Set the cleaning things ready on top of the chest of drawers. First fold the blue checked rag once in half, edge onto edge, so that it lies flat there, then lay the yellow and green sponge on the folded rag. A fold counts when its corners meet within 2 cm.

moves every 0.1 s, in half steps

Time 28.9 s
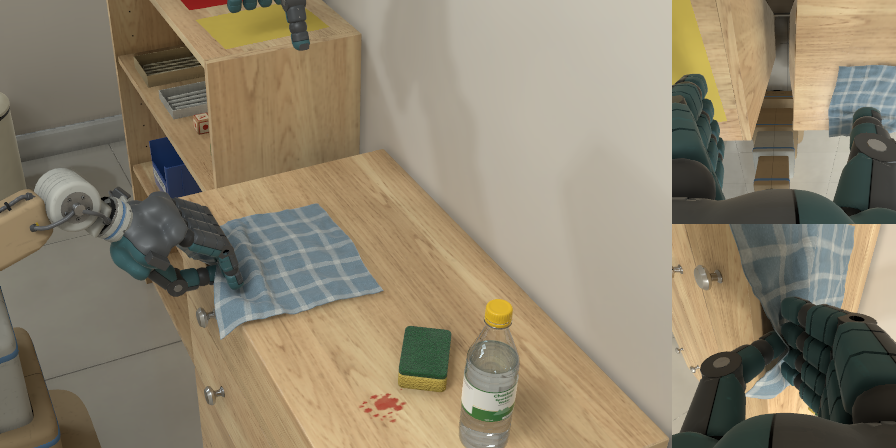C535 R455728544567566532560425529000t500489680i543508684m514508684r486508684l457508684e342692477 L475664637501600501544500410156t500597680i543407683m514407683r486407683l457407683e392615640

R490492497503500492500t500483500i500519501m500517501r500517501l500519501
R492490499t500462500i500535500m500533501r500533501l500535500
R492494499t500461501i500530500m500529500r500529500l500530500
R492496497t500470500
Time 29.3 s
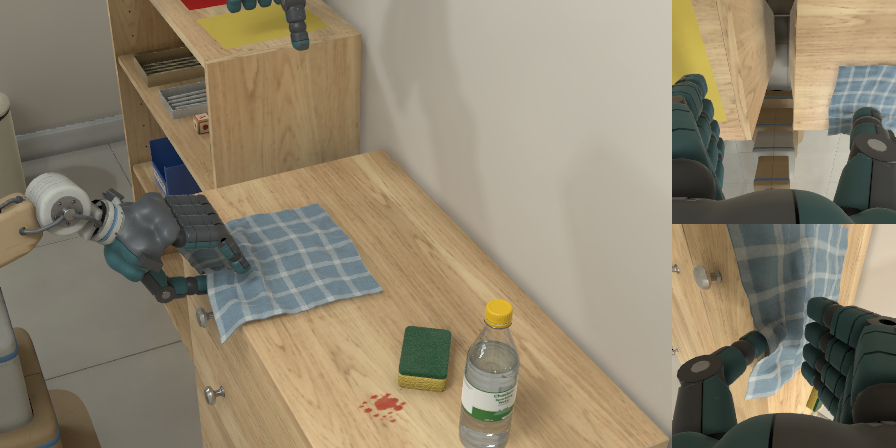C535 R453727544569564533558423528050t500462681i543538684m514538684r486538684l457538684e338691477 L475664637501600501544500410156t500597680i543407683m514407683r486407683l457407683e392615640

R492498497i500512499m500512499r500512499l500512499
R492500497m500508500r500508500
R492504499
R494508499
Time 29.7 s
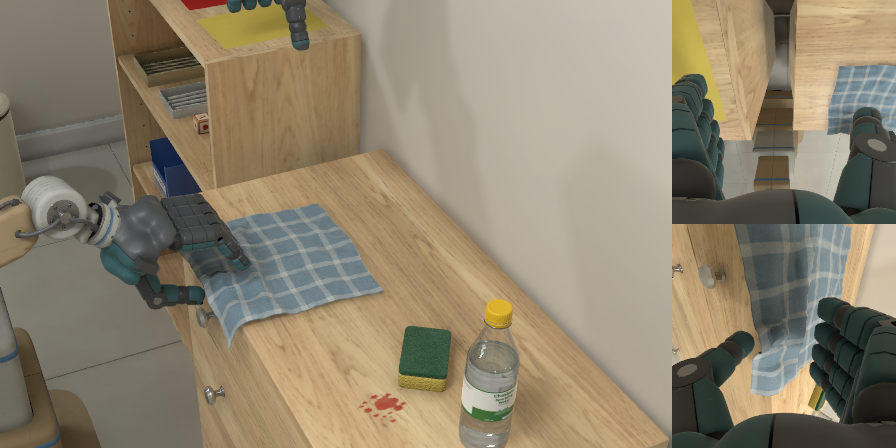C535 R452728543569564533558423528069t500451680i543546683m514546683r486546683l457546683e336690476 L475663636501600501544500410156t500597680i543407683m514407683r486407683l457407683e392615640

R494510501i500501500l500501500
R494510499t500499500
R491508495
R489506491
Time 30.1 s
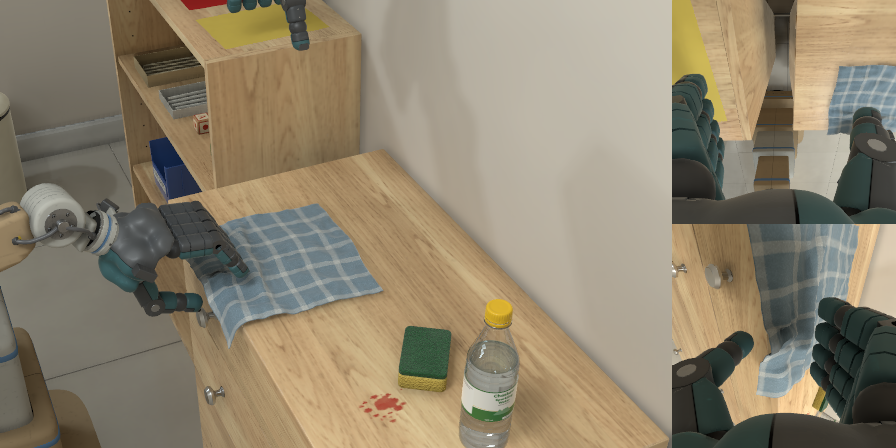C535 R451731542569564533558423528071t500450680i543547684m514547684r486547684l457547684e334691477 L475664637501600501544500410156t500597680i543407683m514407683r486407683l457407683e392615640

R487504487
R488504483
R491506473
R496506464
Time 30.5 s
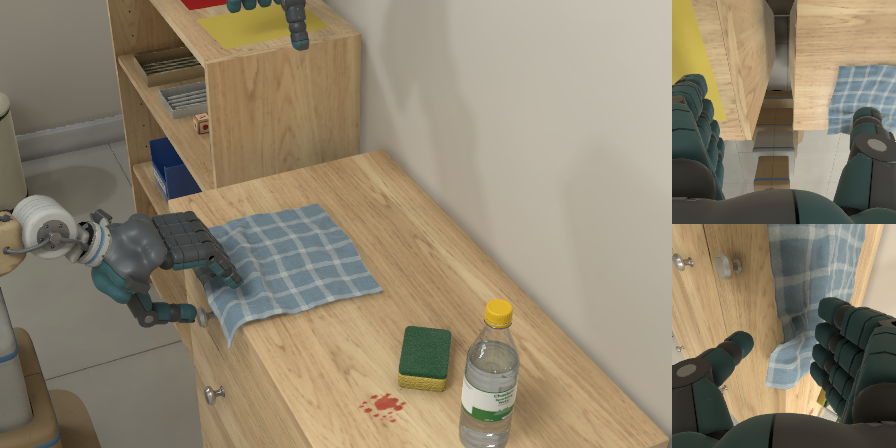C535 R449733537569564533558423528071t500450680i543547684m514547684r486547684l457547684e333687473 L475664637501600501544500410156t500597680i543407683m514407683r486407683l457407683e392615640

R501506458
R507508455
R515508456
R519508458
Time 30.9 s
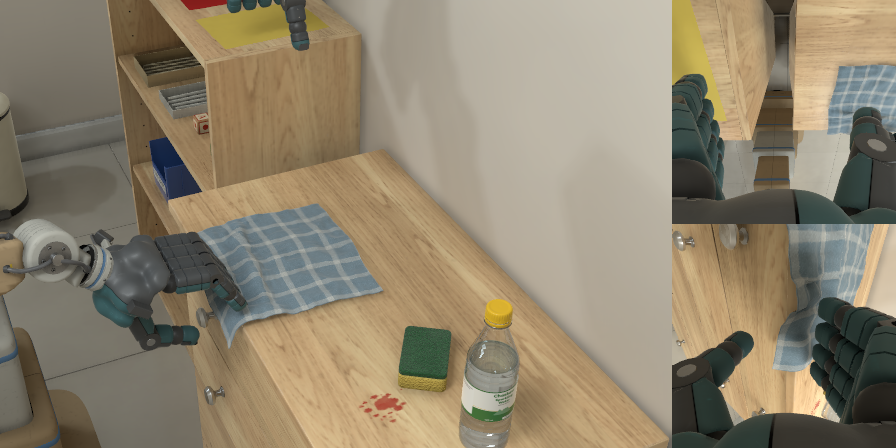C535 R452735527569564533558423528071t500450680i543547684m514547684r486547684l457547684e337678462 L475664636501600501544500410156t500597680i543407683m514407683r486407683l457407683e392615640

R522506461
R520506464
R519502472
R516500480
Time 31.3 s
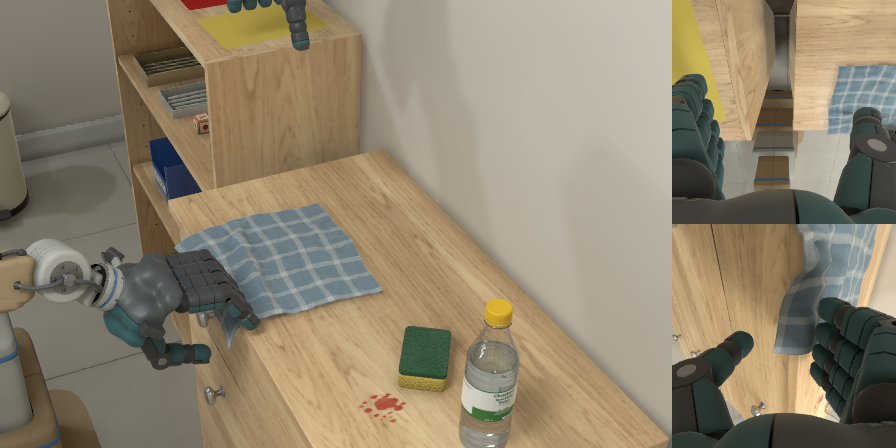C535 R457737520569564533558423528071t500450680i543547684m514547684r486547684l457547684e342672457 L475664636501600501544500410156t500597680i543407683m514407683r486407683l457407683e392615640

R515498492
R516498502
R525498511
R530496515
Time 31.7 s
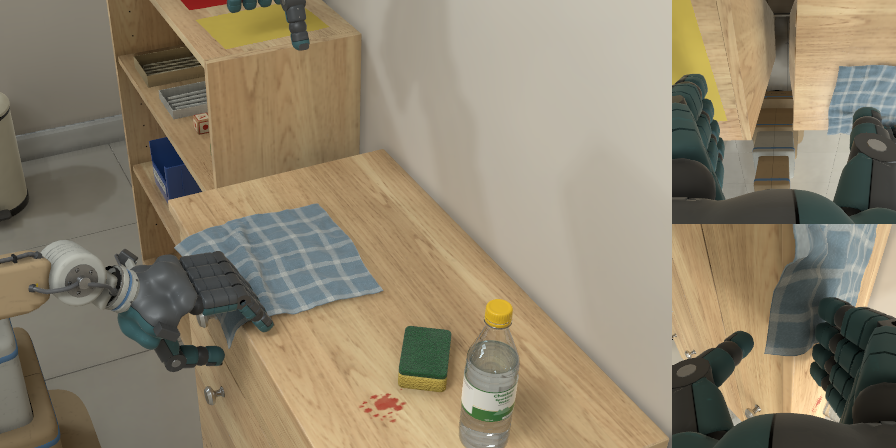C535 R462738520569564533558423528071t500450680i543547684m514547684r486547684l457547684e346674458 L475664637501600501544500410156t500597680i543407683m514407683r486407683l457407683e392615640

R519496510 L490498501
R504496504
hold
hold
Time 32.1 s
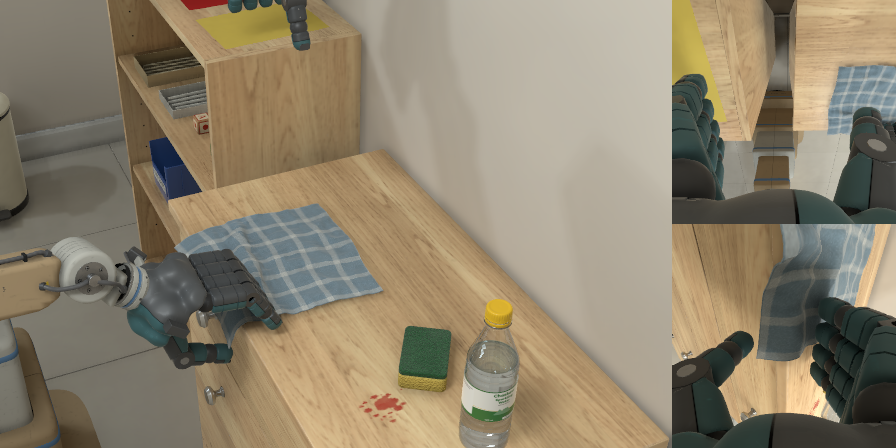C535 R465737521569564533558423528071t500450680i543547684m514547684r486547684l457547684e348675459 L475663636501600501544500410156t500597680i543407683m514407683r486407683l457407683e392614640

hold
hold
R494500503505500491500t500506500i500494500m500494500r500494500l500494500
R494502503510500483500t500511500i500489500m500489500r500489500l500489500
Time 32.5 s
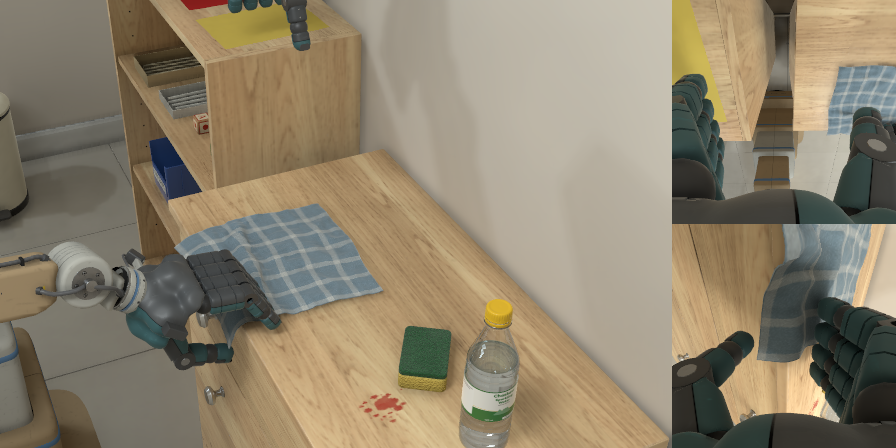C535 R464738522572561535555420526067t500452680i543544684m514544684r486544684l457544684e347676460 L475664637501600501544500410156t500597680i543407683m514407683r486407683l457407683e392614640

R494502501510500479500t500512500i500488500m500488500r500488500l500488500
R496496500508500479500t500512500i500489500m500489500r500489500l500489500
R496490500507500487500t500506499i500497499m500497499r500497499l500497499
R496484500t500501500i500498500m500498500r500498500l500498500
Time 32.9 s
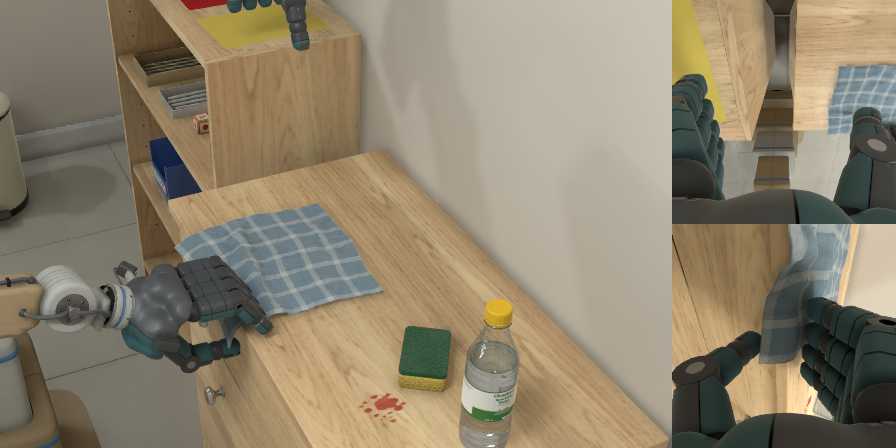C535 R464737522578550538545413521046t500462680i543534683m514534683r486534683l457534683e340679463 L475664637501600501544500410156t500597680i543407683m514407683r486407683l457407683e392614640

R490478497t500501500
R483476492t500508499i500496500m500496500r500496500l500496500
R481476492498502502500t500502500i500498500m500498500r500498500l500498500
R483472496497502506500t500504500i500498500m500498500r500498500l500498500
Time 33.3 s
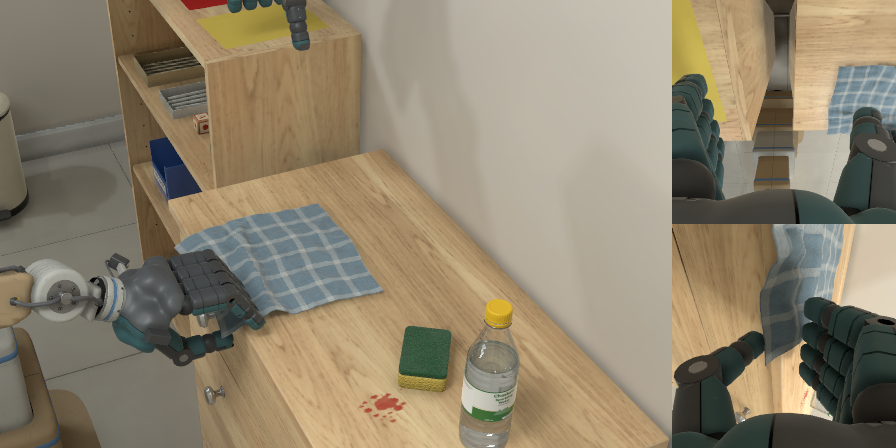C535 R461733520577551537547414521040t500465680i543532683m514532683r486532683l457532683e340674459 L475664636501600501544500410156t500597680i543407683m514407683r486407683l457407683e392614640

R490470499495500509500t500510498i500495499m500495499r500495499l500495499
R498472500493498511500t500500501i500499500m500499500r500499500l500499500
R498482500i500501500m500501500r500501500l500501500
R498490502t500496501
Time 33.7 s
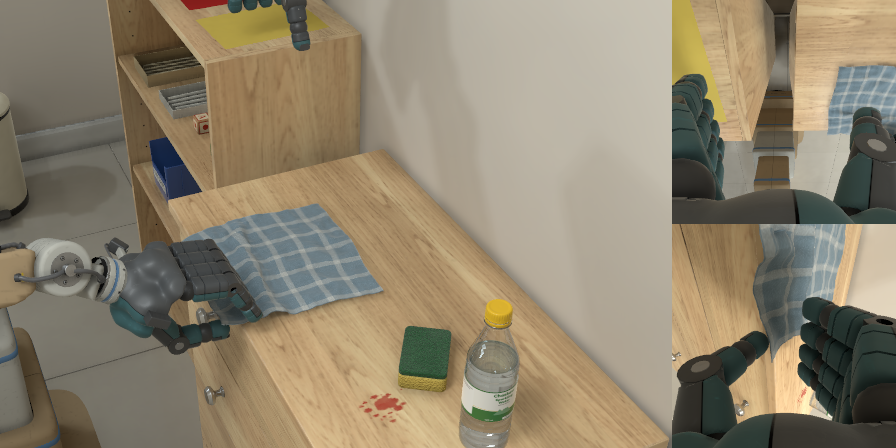C535 R461729520574557536552418525036t500468680i543530683m514530683r486530683l457530683e345667453 L475664637501600501544500410156t500597680i543407683m514407683r486407683l457407683e392614640

hold
hold
hold
hold
R496504498502500496500
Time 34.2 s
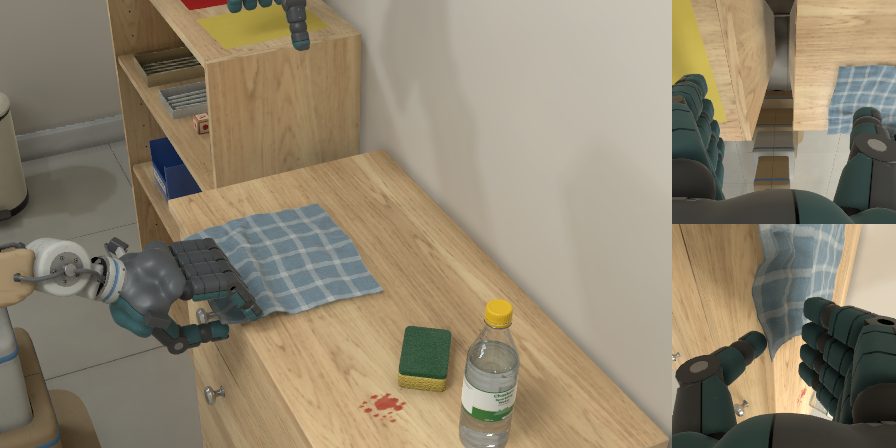C535 R461729520574557536551418525040t500466680i543531683m514531683r486531683l457531683e344668453 L475664637501600501544500410156t500597680i543407683m514407683r486407683l457407683e392614640

R492514499505502489500
R490522499506502485500
R492524499506500485500
R498522500505500487500
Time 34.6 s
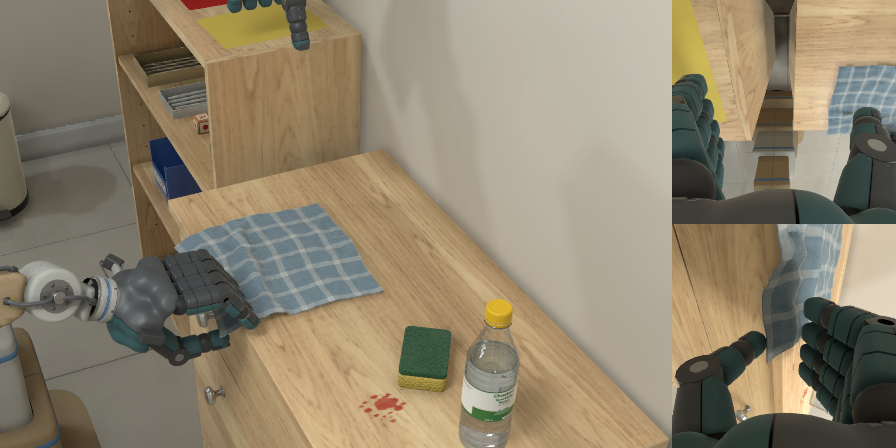C535 R460734520579548538544412521040t500466680i543531683m514531683r486531683l457531683e337675460 L475664637501600501544500410156t500597680i543407683m514407683r486407683l457407683e392614640

R504518502505500491500
R509508505504500496500
R511498507
R507494505
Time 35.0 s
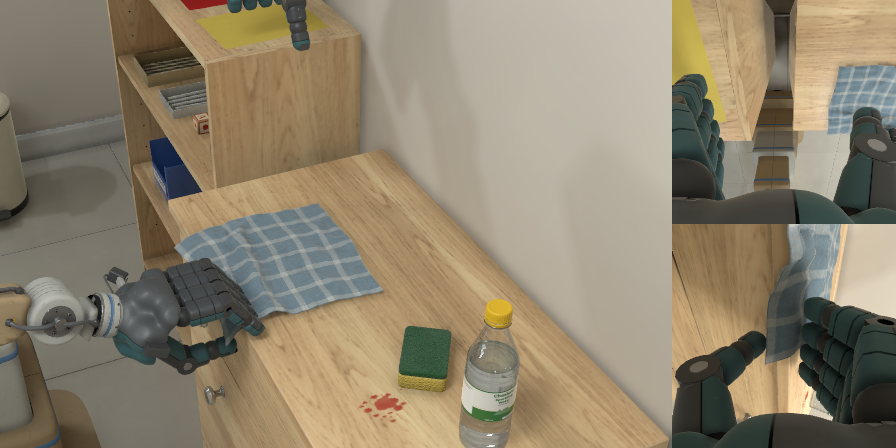C535 R462737521581544539540410519040t500466680i543531683m514531683r486531683l457531683e337679464 L475664637501600501544500410156t500597680i543407683m514407683r486407683l457407683e392614640

R500494502
hold
hold
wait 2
R496494500
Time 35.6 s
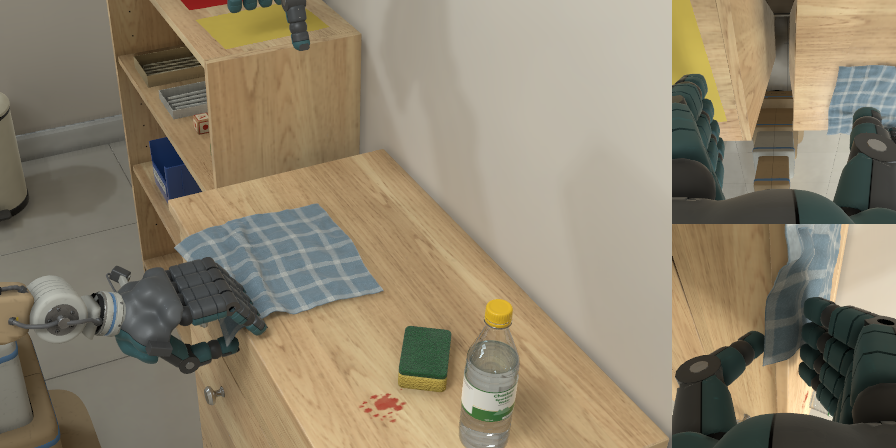C535 R463737521581544539540410519040t500466680i543531683m514531683r486531683l457531683e337680464 L475664637501600501544500410156t500597680i543407683m514407683r486407683l457407683e392614640

R496492500
hold
hold
hold
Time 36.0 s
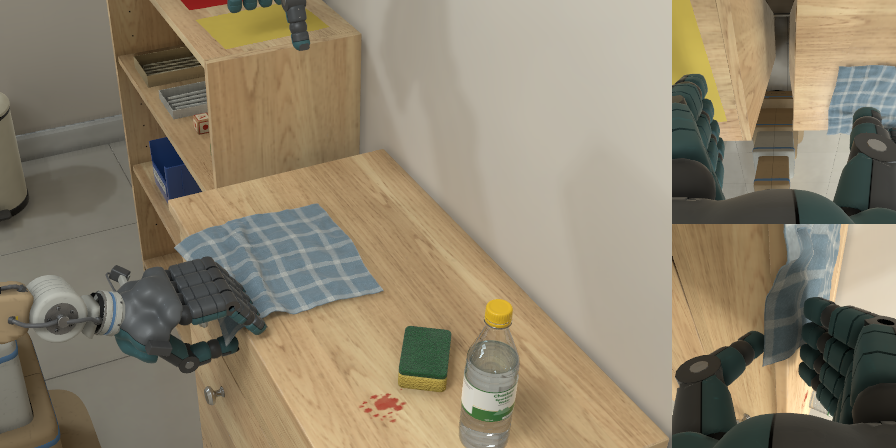C535 R462737521581544539540410519040t500466680i543531683m514531683r486531683l457531683e337679464 L475664637501600501544500410156t500597680i543407683m514407683r486407683l457407683e392614640

R496490500498500502500t500505500i500496500m500496500r500496500l500496500
R494484501497500506500
R496476500495500509500t500505500i500496500m500496500r500496500l500496500
R496474500493500511500t500505500i500496500m500496500r500496500l500496500
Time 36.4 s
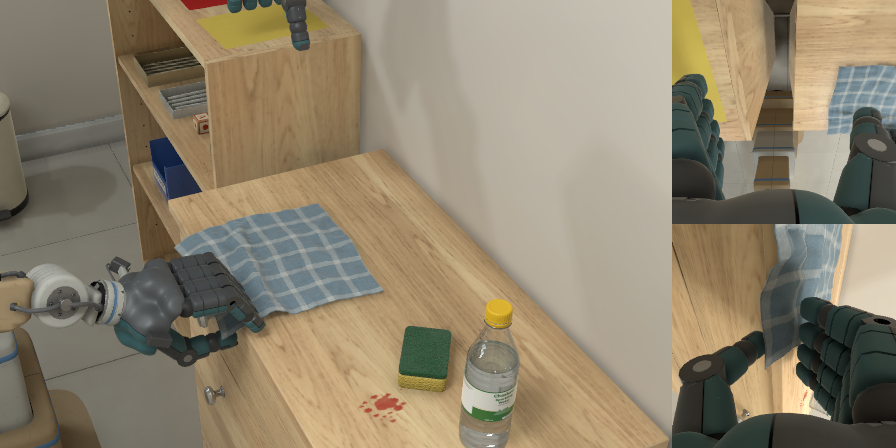C535 R462734521578549538545413521032t500470680i543527683m514527683r486527683l457527683e339676461 L475664637501600501544500410156t500597680i543407683m514407683r486407683l457407683e392614640

R496474500493500511500t500505500i500496500m500496500r500496500l500496500
R496476500493500513500t500505500i500496500m500496500r500496500l500496500
R498480502495500513500t500505500i500496500m500496500r500496500l500496500
R498482502495500511500t500505500i500496500m500496500r500496500l500496500
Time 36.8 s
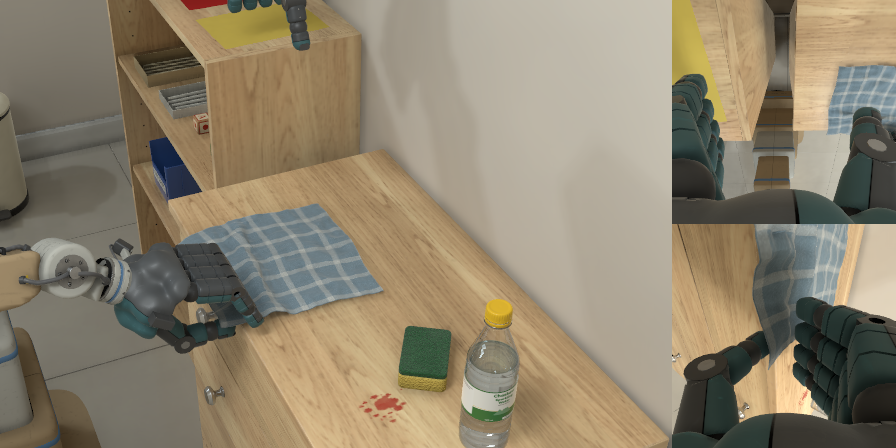C535 R462730521573558535553419525022t500475680i543523683m514523683r486523683l457523683e345670455 L475664637501600501544500410156t500597680i543407683m514407683r486407683l457407683e392614640

R498486502493500511500t500505500i500496500m500496500r500496500l500496500
R498488502493500513500t500505500i500496500m500496500r500496500l500496500
R498490502495500511500t500505500i500496500m500496500r500496500l500496500
R496496498495498509500t500505500i500496500m500496500r500496500l500496500
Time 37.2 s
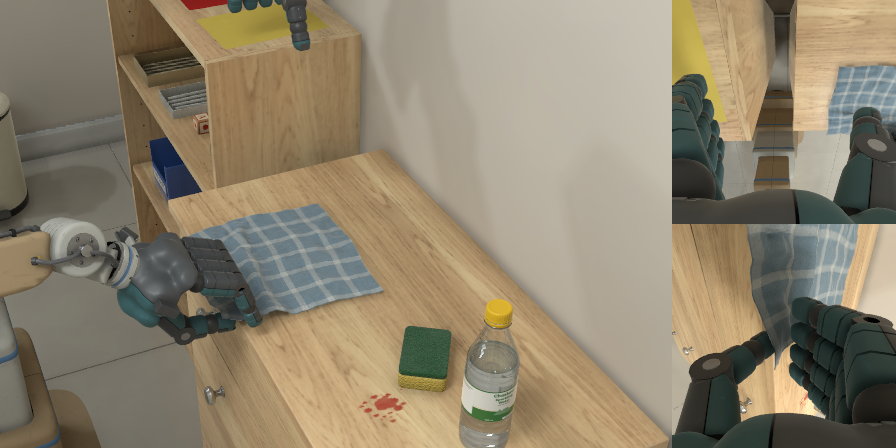C535 R462729521568566532559425528012t500480680i543518683m514518683r486518683l457518683e350667453 L475664637501600501544500410156t500597680i543407683m514407683r486407683l457407683e392614640

R496498498497498506500t500505500i500496500m500496500r500496500l500496500
R496498500498500504500t500505500i500496500m500496500r500496500l500496500
Rt500505500i500496500m500496500r500496500l500496500
Rt500505500i500496500m500496500r500496500l500496500
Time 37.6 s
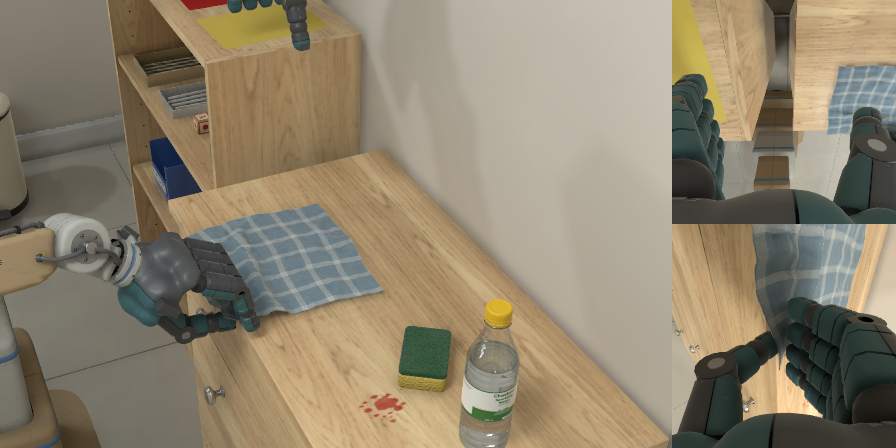C535 R462730521566568531561427529002t500485680i543513683m514513683r486513683l457513683e352666452 L475664637501600501544500410156t500597680i543407683m514407683r486407683l457407683e392615640

Rt500505500i500496500m500496500r500496500l500496500
R498494500t500505500i500496500m500496500r500496500l500496500
R500484502t500505500i500496500m500496500r500496500l500496500
R500474504t500505500i500496500m500496500r500496500l500496500
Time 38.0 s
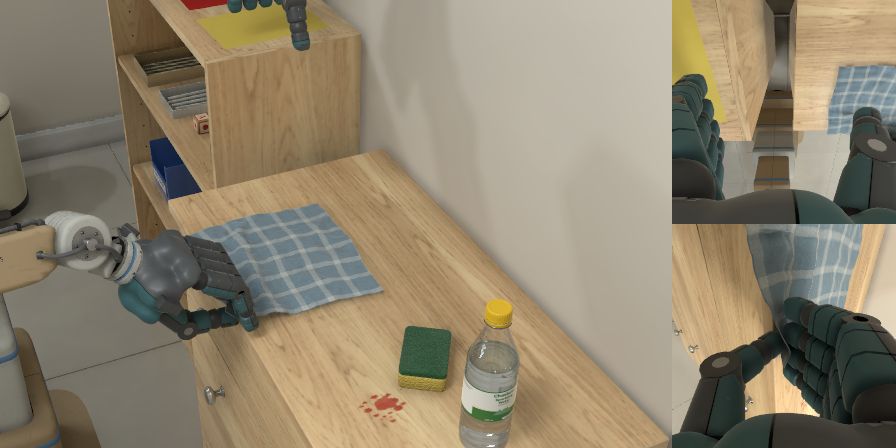C535 R462728521566568532561427529000t500488681i543510684m514510684r486510684l457510684e353665452 L475664637501600501544500410156t500597680i543407683m514407683r486407683l457407683e392615640

R500480502t500501500i500495500m500495500r500495500l500495500
R498492500i500494500m500499500r500494500l500494500
Rt500507497i500497499m500497499r500497499l500497499
Rt500518492i500494497m500494497r500494497l500494497
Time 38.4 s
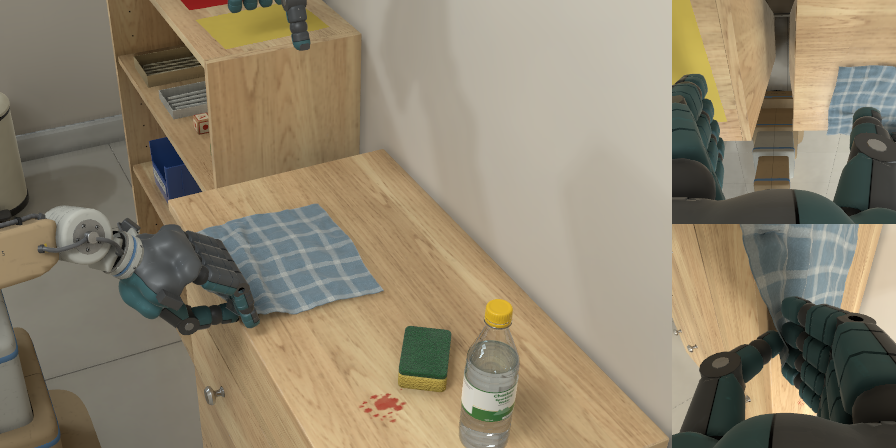C535 R463727521566568532561427529000t500487682i543508684m514508684r486508684l457508684e354663451 L475664637501600501544500410156t500597680i543407683m514407683r486407683l457407683e392615640

R496494502498500502500t500527487i500490495m500490495r500490495l500490495
R499484510495504511500t500529484i500488494m500488494r500488494l500488494
R504472520492510519500t500528485
R507460529489514527500
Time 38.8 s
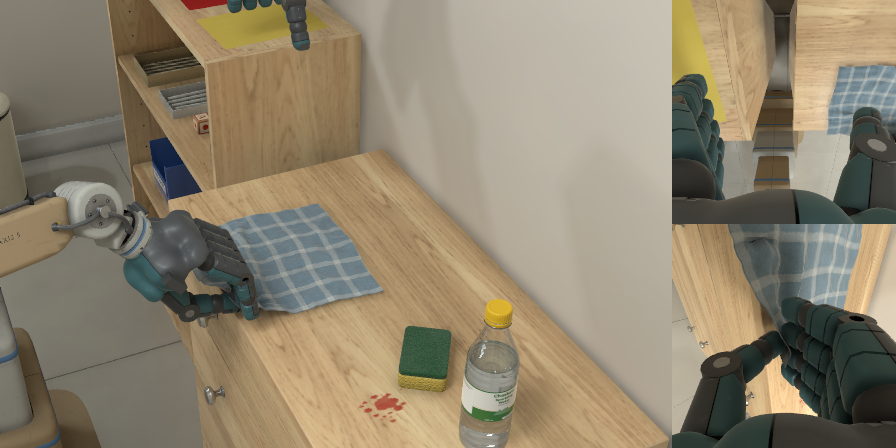C535 R463723524560576525570435529000t500489681i543508684m514508684r486508684l457508684e360663452 L475664637501600501544500410156t500597680i543407683m514407683r486407683l457407683e392615640

R512452535489516531500
R516446538489516529500
R521446540491516527500
R525446539493516525500
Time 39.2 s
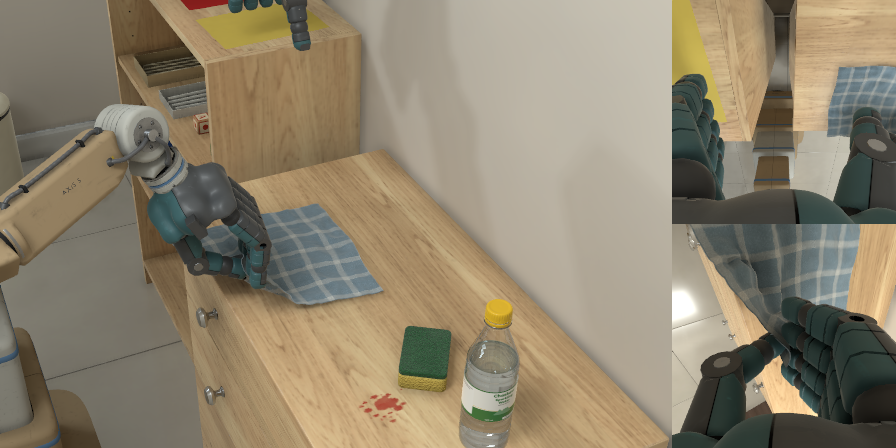C535 R468713532545588513585453523000t500489681i543508684m514508684r486508684l457508684e380670462 L475664637501600501544500410156t500597680i543407683m514407683r486407683l457407683e392615640

R531446539494516521500
R538450534496516517500
R546454531496516517500
R553464524498518516500
